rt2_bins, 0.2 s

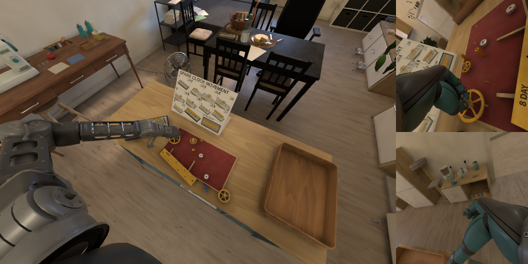R 254 -553 293, 78 25 -57, 9 -95 -29, 96, tips 15 -12 123, 21 106 124, 4 106 125, -13 107 122. L 453 401 63, 22 21 -95, -72 70 -1, 1, tips 15 -38 124, 25 -55 126, 6 -53 125, -10 -43 56. Base. Head 36 59. Camera 215 40 787, 42 31 -85, 59 -81 0

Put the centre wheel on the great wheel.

0 128 128 128 128 128 128 0 128 128 128 128 128 128 128 128 128 128 128 128 127 135 153 127 128 136 255 127 127 128 128 128 128 128 128 128 128 128 128 128 128 128 128 128
